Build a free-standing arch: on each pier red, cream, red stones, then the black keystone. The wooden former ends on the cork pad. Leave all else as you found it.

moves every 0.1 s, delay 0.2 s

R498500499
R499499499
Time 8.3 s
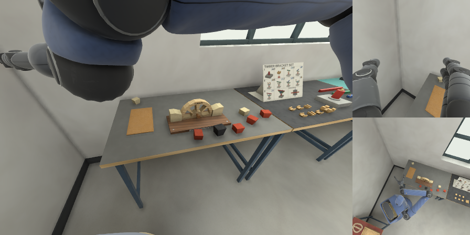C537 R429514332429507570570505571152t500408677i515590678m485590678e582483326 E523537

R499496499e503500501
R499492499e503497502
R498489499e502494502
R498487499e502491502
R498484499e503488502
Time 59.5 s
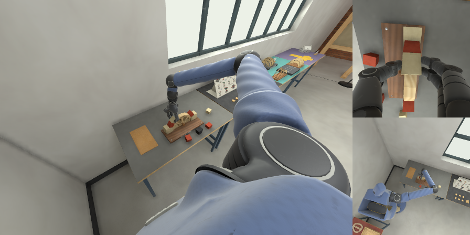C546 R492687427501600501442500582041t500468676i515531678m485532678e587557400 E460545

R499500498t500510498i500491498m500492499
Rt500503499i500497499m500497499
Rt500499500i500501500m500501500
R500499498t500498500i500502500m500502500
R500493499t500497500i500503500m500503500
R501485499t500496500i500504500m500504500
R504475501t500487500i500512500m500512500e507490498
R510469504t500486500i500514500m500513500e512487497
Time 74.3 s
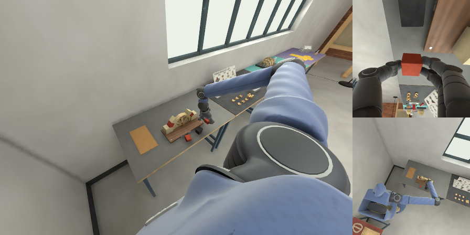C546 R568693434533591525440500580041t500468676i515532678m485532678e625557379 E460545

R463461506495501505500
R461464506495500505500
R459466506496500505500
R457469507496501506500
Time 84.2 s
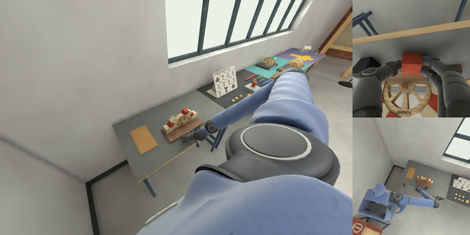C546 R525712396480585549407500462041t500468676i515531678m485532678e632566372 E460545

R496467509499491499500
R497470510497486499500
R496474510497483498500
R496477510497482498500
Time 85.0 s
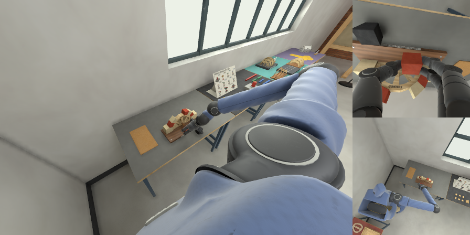C546 R521691404467588534427500431041t500468676i515531678m485532678e644557361 E460545

R495480511498482497500
R494481511498482497500
R494481512498483497500
R493481513499483497500
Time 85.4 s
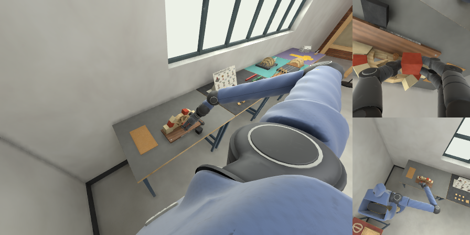C546 R519683409463591522449500414041t500468676i515531678m485532678e644556362 E460545

R493481513499483496500
R493482512499483496500
R493482513499483497500
R493482513500482496500
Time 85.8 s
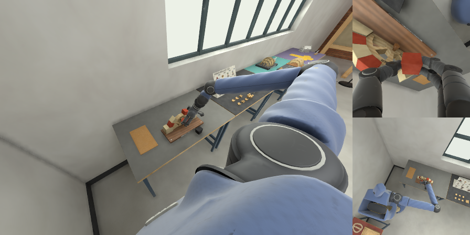C546 R517676415464593510474500404041t500468676i515531678m485532678e640556366 E460545

R492483513500482496500
R490484514500483496500
R491485515500483496500e478498520
R490485515501482496500e476497520
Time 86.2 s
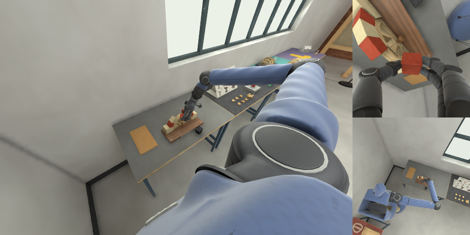C546 R514669421467594499501500400041t500468676i515531678m485532678e632556373 E460545

R490487515501482496500e474497521
R489490516501483496500e472498521
R488494517502483496500e470498522
R488500515502483497500
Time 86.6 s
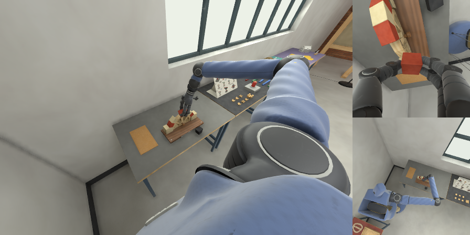C546 R510664429473596492528500404041t500468676i515531678m485532678e621555382 E460545

R489507512502484497500
R490513508502486497500
R492517503502490498500
R495518499501495499500
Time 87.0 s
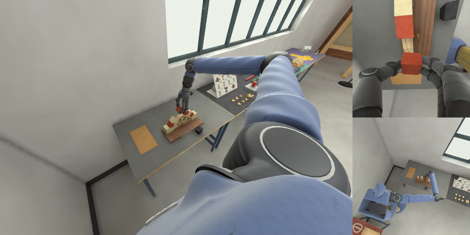C546 R505666435480597488552500414041t500468676i515531678m485532678e610555389 E460545

R498512498501498499500
R499504499
R500500498
hold
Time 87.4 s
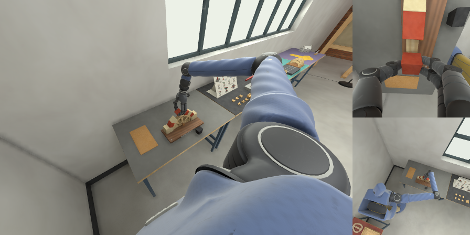C546 R504673436483598487558500419041t500468676i515531678m485532678e606557391 E460545

hold
hold
R498502498500500501500
R497506497
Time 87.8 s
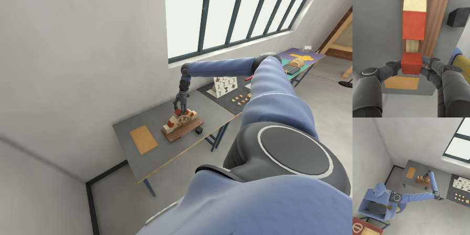C546 R503673436483598488558500418041t500468676i515531678m485532678e606557391 E460545

R496509496499501501500
R495509496
R496508496
R498506496
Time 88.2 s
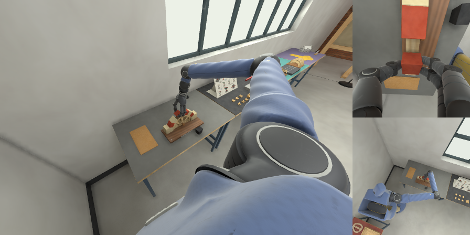C546 R502678435481597487557500418041t500468676i515531678m485532678e605559392 E460545

R499504497
R499502498500500501500
hold
hold
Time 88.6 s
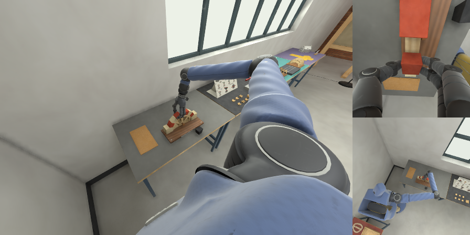C546 R501681434481597487557500418041t500468676i515531678m485532678e605560392 E460545

hold
R499499498t500507499i500494499m500494499
Rt500499500i500499500m500499500
Rt500499500i500502500m500502500
R500498499t500498500i500503500m500503500
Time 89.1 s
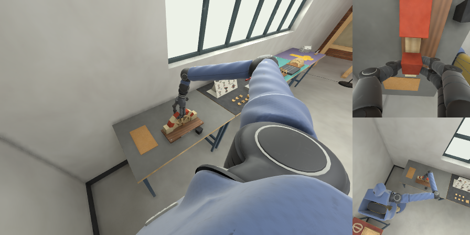C546 R501681434481597487557500418042t500468677i515531678m485532678e605560392 E460545

R501492499t500497500i500504500m500504500
R503484499t500492500i500508500m500508500
R507475498t500485500i500514500m500514500
R513469496e514489492
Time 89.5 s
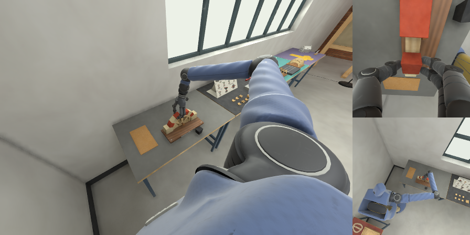C546 R501679434481597487557500418048t500464677i515535678m485535678e606559391 E460545

R526468493498499502500
R537471491497498504500
R546483488496498505500
R549495486495498506500
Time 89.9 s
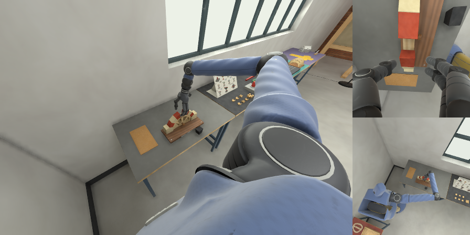C546 R510666433479597485558500418074t500451677i515547678m485547678e618554384 E460545

R548505485495498506500
R546513486495498506500
R544521486495498506500
R541527486495498506500
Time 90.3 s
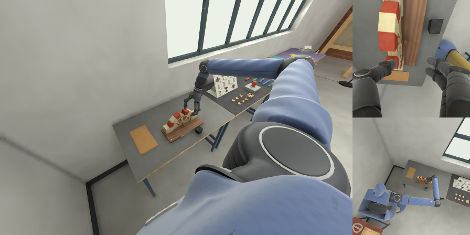C546 R530666427471593478560500420075t500450677i515548678m485548678e633555372 E460545

R537533488495498506500
R532538490496497505500
R524539492497498504500
R516537494497499504500
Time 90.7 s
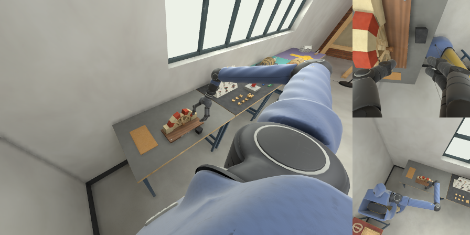C546 R547679422463588470563500422075t500450677i515548678m485548678e639556366 E460545

R509530496
R504522497
R501511498
R500504498
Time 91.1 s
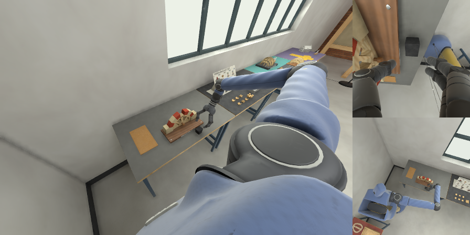C546 R554695420459585466564500423075t500450677i515548678m485548678e636559369 E460545

hold
R500499498
R500499499500500500500
hold
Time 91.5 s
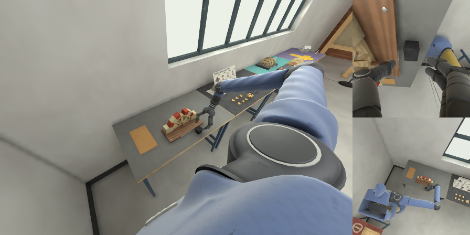C546 R554697420460585466564500423075t500450677i515548678m485548678e636559369 E460545

hold
R500498498
hold
hold
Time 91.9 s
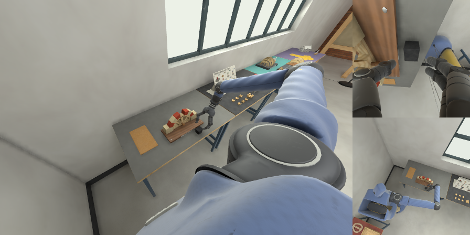C546 R554698420460585466564500423075t500450677i515548678m485548678e636559369 E460545

R498506497t500505500i500495500m500495500
R496514496500499500500
R496519496t500505500i500495500m500495500e487505512
R496520497500499500500t500505500i500495500m500495500e486506511
R497519497t500505500i500495500m500495500e487506511
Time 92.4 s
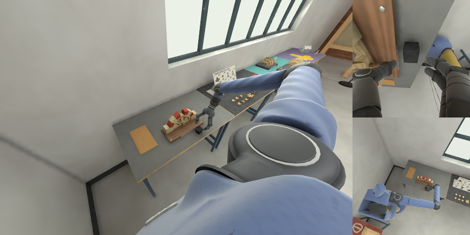C546 R553702419460585466565500424068t500454677i515544678m485544678e633561372 E460545

R497517495t500505500i500495500m500495500
R497511497t500505500i500495500m500495500
R499507497501500500500t500505500i500495500m500495500
R500503498t500505500i500495500m500495500
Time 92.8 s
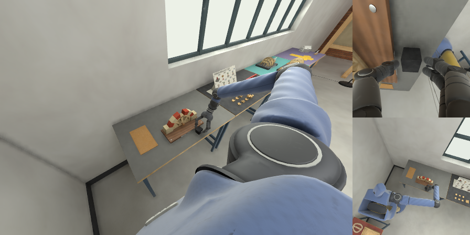C546 R552711418460585465566499424057t500460677i515539678m485539678e630563375 E460545

Rt500505500i500495500m500495500
Rt500505500i500495500m500495500
Rt500506500i500495500m500495500
Rt500500499i500495500m500495500
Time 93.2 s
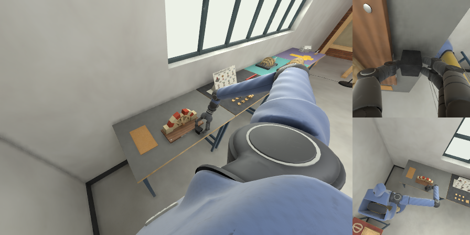C546 R552713418460585465566500425046t500465677i515533678m485534678e629563375 E460545

Rt500504499i500497499m500498499
Rt500509497i500494498m500494498
Rt500516496i500491497m500492498
Rt500516496i500490498m500491498
R500492498i500489497m500490498
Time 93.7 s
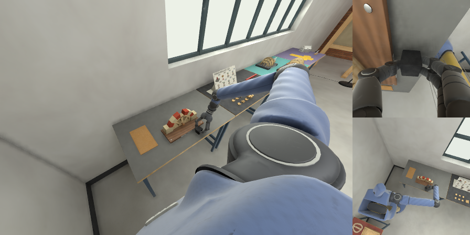C546 R552713418460585465566500424042t500467677i515531678m485531678e629563375 E460545

R499485498
R499476499m500489497
R498467500
R496458501500501500500
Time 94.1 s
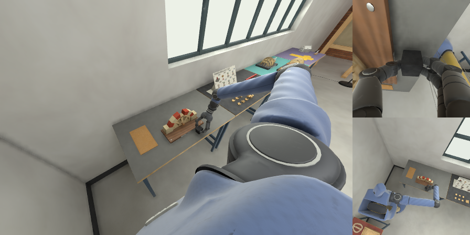C546 R551709417460585466566500424041t500468676i515531678m485531678e632561373 E460545

R493452502
R490450504499501500500
R487451506499502500500
R482452508
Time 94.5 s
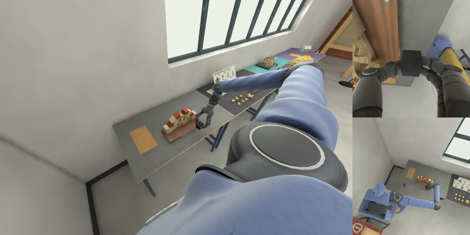C546 R549691419460585467564501423041t500468676i515531678m485531678e637557368 E460545

R478454510499501501500
R474458513499502501500
R470462516500502500500
R466467518500502500500
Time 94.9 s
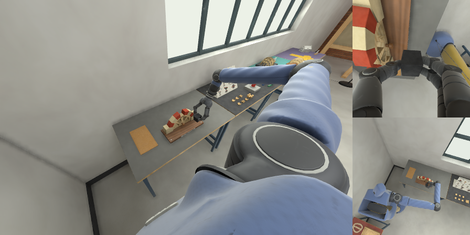C546 R541671424458585467562500422041t500468676i515531678m485531678e637556368 E460545

R462474519e474497523
R459485521500501500500
R458495522500502500500
R465510518
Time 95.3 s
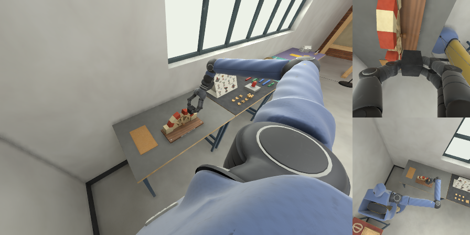C546 R526658433457585468560500420041t500468676i515531678m485531678e627554378 E460545

R473519514500502500500
R484521508
R494519502
R499511499
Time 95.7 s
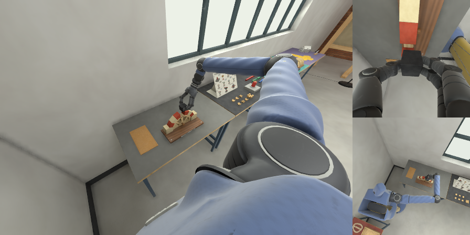C546 R512664441457585468558499419041t500468676i515531678m485531678e616557386 E460545

R500504498
hold
hold
hold
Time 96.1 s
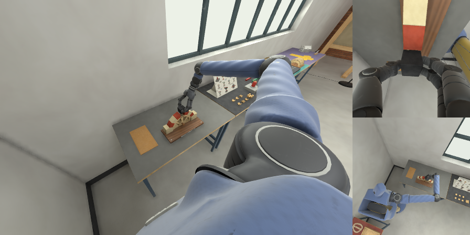C546 R511669441457585469558499418041t500468676i515531678m485531678e614558386 E460545

R500503498501500501500
R500507498
R500510499
R500512499
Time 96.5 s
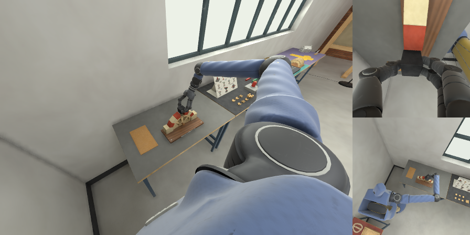C546 R511671441456585470558500418041t500468676i515531678m485531678e615559386 E460545

R500511498
R499508498
R500504499
R501502499
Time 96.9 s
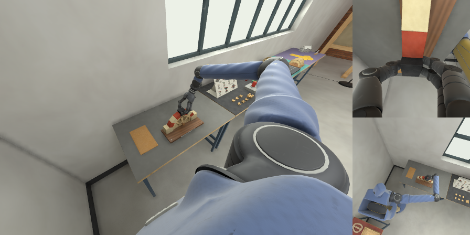C546 R510676441456585470558501418041t500468676i515531678m485531678e613560387 E460545

hold
R501500499500500500500
hold
hold
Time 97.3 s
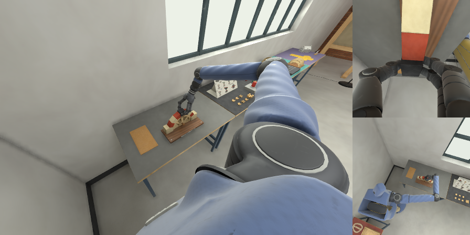C546 R510677442456584470558501419041t500468676i515531678m485531678e613561387 E460545

R501500499t500510497i500491498m500492498e496499502
R501501498t500503499i500497499m500497499e496498503
Rt500499500i500501500m500501500
R501499499t500498500i500502500m500502500
R502493499t500497500i500504500m500504500
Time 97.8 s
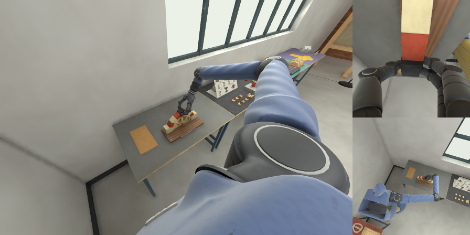C546 R510678442456584469558501418043t500467676i515532678m485532678e613560387 E460545

R503485499t500496500i500505500m500505500
R506474498500501500500t500493500i500506500m500506500
R509468495499503501500t500495500
R514469490497508502500
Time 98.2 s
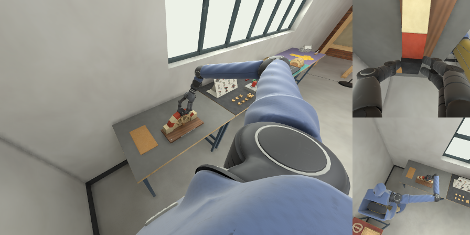C546 R512672441456584470557501418052t500462677i515537678m485537678e616558385 E460545

R517474485496514502500
R519483482496517503500
R518491481496517504500
R517499480495517505500
